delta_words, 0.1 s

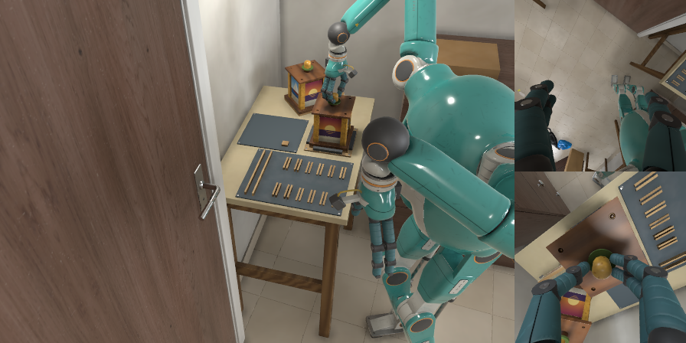R 226 919 1428, 0 100 0, -72 0 -69, 29, tips 0 -24 146, 12 22 147, -12 23 147. L 173 694 584, 0 100 1, -18 -1 98, 126, tips 0 75 145, 12 -74 147, -12 -74 147. Base. Camera 1111, -4 66 75, 100 5 0

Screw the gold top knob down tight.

R ccw 9 close 1t500501500i500500500m500499500 B500500500
